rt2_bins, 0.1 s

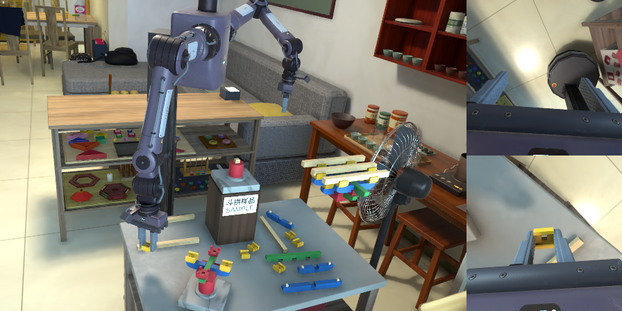R 39 -602 78, 3 0 -100, -96 29 -3, 27. L 398 331 290, 0 0 -100, 0 -100 0, 110. Base. Camera 357 -1580 854, -8 91 -41, 99 14 10

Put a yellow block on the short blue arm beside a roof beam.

0 139 128 141 126 121 136 255 128 128 128 128 128 128 0 128 128 128
